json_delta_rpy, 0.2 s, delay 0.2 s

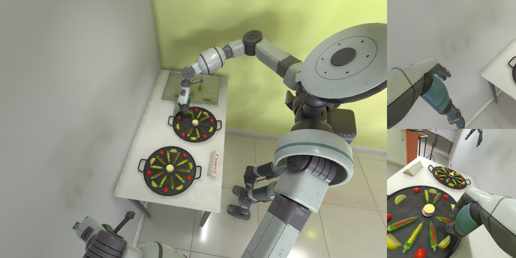R 667 -159 937, -12 2 -99, 6 100 2, 3, tips 21 41 154, 24 75 155, 9 54 87. L 638 658 1150, 0 0 -100, -100 0 0, 119, tips 21 13 152, 30 -130 154, 6 -130 154. Base. Camera 333 611 1925, 19 -54 -82, -93 -37 3

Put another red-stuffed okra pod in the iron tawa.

{"right": {"position": {"x": 0.1, "y": 20.9, "z": -9.9}, "rotation": {"roll": 0.1, "pitch": -0.1, "yaw": 3.8}, "grip": 0.00}}
